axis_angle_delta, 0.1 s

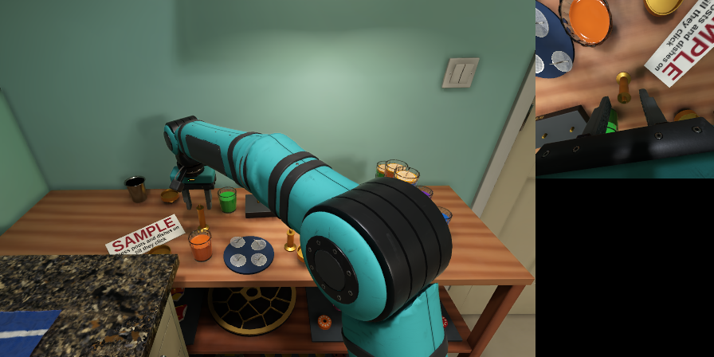R 761 395 92, 9 0 -100, 8 100 0, 47. Base. Camera 46 242 609, 85 -5 -53, -8 -100 -2

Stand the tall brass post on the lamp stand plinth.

position: 0.1 0.0 -2.7
base: 0.0 0.0 0.0
